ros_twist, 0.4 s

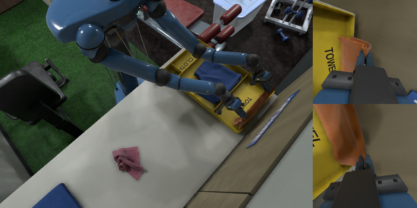R 832 161 150, 85 14 -51, 52 -9 85, 8. L 834 400 152, 76 7 -65, 65 -4 76, 9. Base. Camera 783 -437 1206, -31 26 -91, 70 71 -4

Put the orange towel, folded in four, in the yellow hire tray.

right_twist: {linear: {x: -0.018, y: 0.003, z: -0.038}, angular: {x: -0.01, y: 0.10, z: 0.01}}
right_gripper: {position: 0.004}
left_twist: {linear: {x: -0.021, y: 0.003, z: -0.040}, angular: {x: 0.00, y: 0.04, z: 0.00}}
left_gripper: {position: 0.004}
cmd_vel: {linear: {x: 0.000, y: 0.000}, angular: {z: 0.000}}
